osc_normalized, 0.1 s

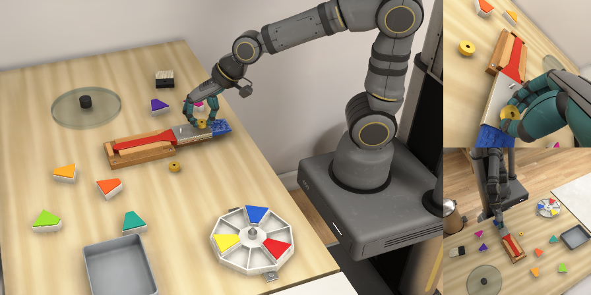R 399 -174 51, -1 0 -100, 94 -33 -1, 18, tips 13 25 104, 18 55 105, 4 56 105. Base. Camera 733 853 843, -27 -73 -63, -94 35 0

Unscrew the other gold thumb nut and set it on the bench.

[-0.002, 0.004, 0.005, -0.006, 0.002, 0.223, 0.93, 0.000, 0.000, 0.000, 0.000, 0.000, 0.000, 0.000, 0.000, 0.000, 0.000, 0.000, 0.000]
